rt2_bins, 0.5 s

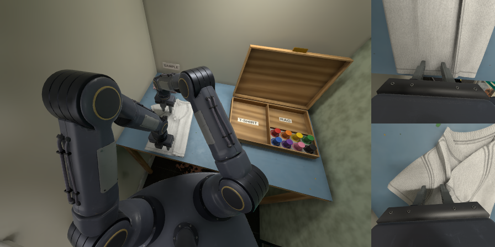R 599 -47 15, 0 0 -100, -51 -86 0, 35. L 358 16 16, 0 1 -100, -50 -86 -1, 39. Base. Head -15 57. Camera 41 -18 705, 52 -14 -84, -26 -97 0

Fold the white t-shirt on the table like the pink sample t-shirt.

0 138 147 143 128 128 128 173 134 147 143 128 128 128 173 128 128 128 128 128
